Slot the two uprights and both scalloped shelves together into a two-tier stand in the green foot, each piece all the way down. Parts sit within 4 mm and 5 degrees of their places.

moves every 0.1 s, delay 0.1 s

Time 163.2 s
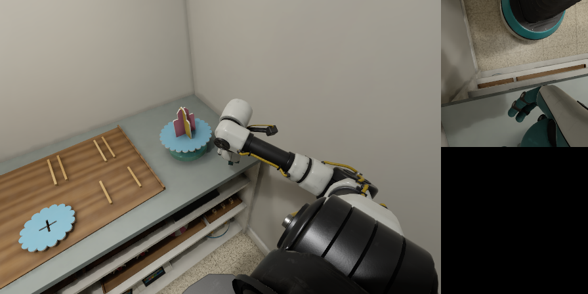C545 R516637381513565575479576438043t515517624i524576626m506576625r490541566l479539559e572603314 E455545

R510516485490508498500
R505509490494505499500
hold
hold
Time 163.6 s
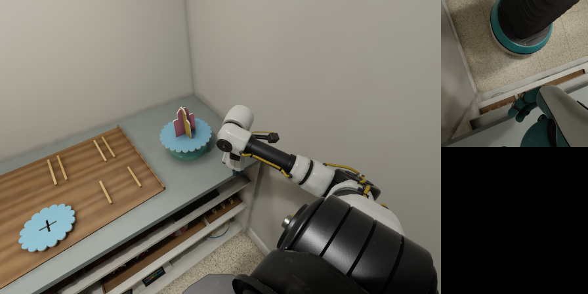C545 R522645375523574563473567431043t515517624i524576626m506576625r490541566l479539559e572603313 E455545

hold
B500500502
B500501508
B499502518
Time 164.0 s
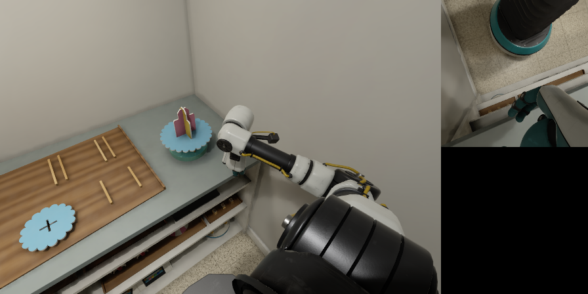C545 R522645375523574562473567431043t515517624i524576626m506576625r490541566l479539559e573604313 E455545

B499504528
B499505537
B499506545
B499507554
